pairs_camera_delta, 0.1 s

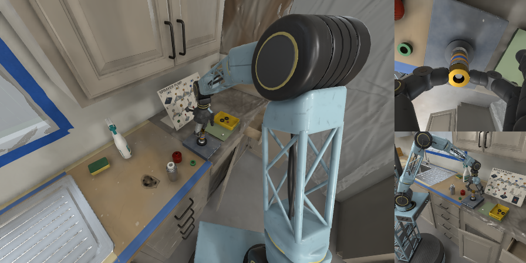R 29 1 854, 0 72 70, 42 -63 65, 26, tips 0 -28 158, 30 95 176, 0 21 159, -30 95 176. Base. Head 10 44. Camera 1640, 0 -72 -70

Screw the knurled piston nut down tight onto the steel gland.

position x=+3 y=+1 z=+1 rotation rx=+0.0 ry=+17.2 rz=+16.7 grip=-15 thumb thumb_x=+0 thumb_y=+8 thumb_z=-3 index index_x=+0 index_y=+0 index_z=+0 middle middle_x=+0 middle_y=-12 middle_z=-5 ring ring_x=+0 ring_y=+0 ring_z=+0 | base forward=+0 left=+0 turn_left=+0.0
